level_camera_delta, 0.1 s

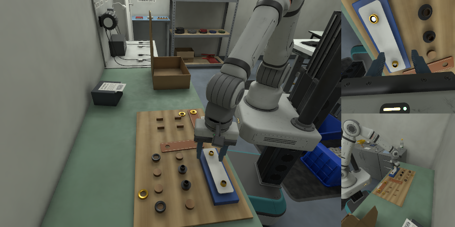R 131 425 365, 0 100 0, -99 0 13, 55. Camera 501, 2 60 80, 100 -3 0

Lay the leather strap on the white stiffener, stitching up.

R481498524500534500500
